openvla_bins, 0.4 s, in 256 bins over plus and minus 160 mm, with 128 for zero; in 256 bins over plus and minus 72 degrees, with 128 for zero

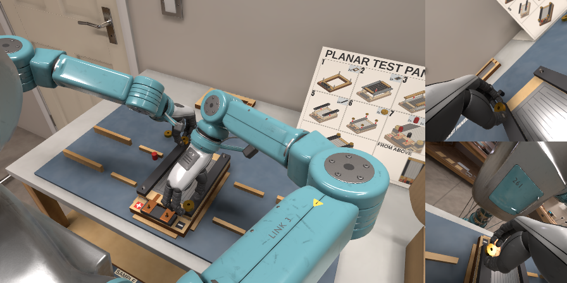R -54 134 659, -1 75 67, -78 41 -48, 32, tips 15 24 124, 24 70 125, 6 70 125. L -79 -7 825, 0 74 67, -49 58 -65, 17, tips 17 -30 124, 24 -62 125, 6 -63 125. Base. Camera 614, 0 -74 -67

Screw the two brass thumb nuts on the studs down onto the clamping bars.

128 130 130 128 125 125 85 128 128 128 128 128 128 128 128 128 128 128 128 128 175 171 7 128 127 128 128 128 128 128 128 128 128 128 128
